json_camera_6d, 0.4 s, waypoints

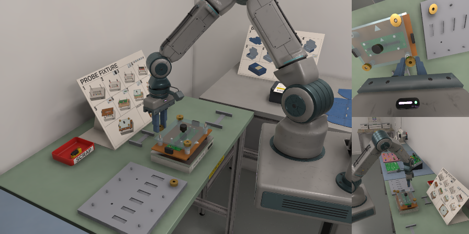R -56 33 1131, -1 88 47, -61 37 -70, 27. Base. Camera 725, 0 -88 -48
{"arm": {"position": [-0.056, 0.033, 1.131], "rotation": [0.796, 0.291, -0.531, -0.606, 0.374, -0.702], "gripper": 0.027}, "base": [0.000, 0.000, 0.000]}

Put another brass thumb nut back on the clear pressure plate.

{"arm": {"position": [-0.056, 0.042, 1.152], "rotation": [0.962, 0.135, -0.237, -0.273, 0.461, -0.845], "gripper": 0.021}, "base": [0.000, 0.000, -0.001]}
